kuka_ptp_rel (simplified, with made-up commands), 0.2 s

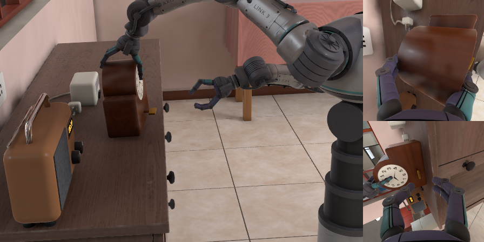R joints 45 10 114 97 13 42 42, 390 119 56, 62 70 -35, -33 -17 -93, 26, tips 0 -19 96, 8 18 97, -8 19 97. L joints 127 -3 -23 64 28 -38 15, 510 267 150, 48 11 -87, -65 -62 -44, 83, tips 0 58 90, 8 -39 98, -8 -39 98. Torso joints 254. Camera -497 1123 539, 63 -68 -38, -74 -67 -4

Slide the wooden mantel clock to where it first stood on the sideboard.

R: PTP_REL {A1 -0.02, A2 0.10, A3 0.04, A4 0.07, A5 -0.01, A6 0.01, A7 0.03}
R: GRIP(27.1)
L: PTP_REL {A1 -3.14, A2 4.42, A3 0.15, A4 -7.57, A5 -1.24, A6 -3.47, A7 -2.74}
L: GRIP(70.5)
